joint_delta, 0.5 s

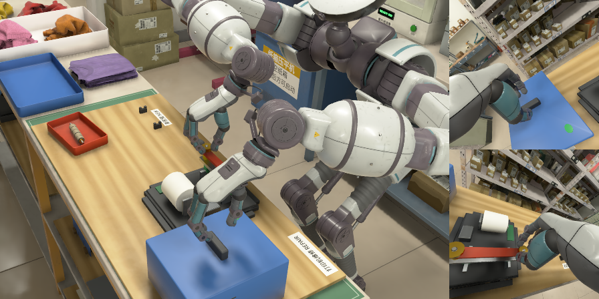R joints 151 19 -100 112 79 -98 118, 670 71 986, -1 0 -100, 89 -46 -1, 13, tips 27 39 152, 38 72 153, 6 73 153. L joints 148 62 -98 92 83 -68 29, 845 404 1047, 0 0 -100, -100 5 0, 42, tips 21 -26 153, 30 -89 154, 6 -89 154. Torso joints 277. Base. Camera 1303 1101 1815, -46 -68 -57, -84 54 3

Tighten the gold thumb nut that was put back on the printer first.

R520442469427610413706488t504543480i490473487m501490495 L502500500502499498502501t501500500i500500500m500500500 B500500500
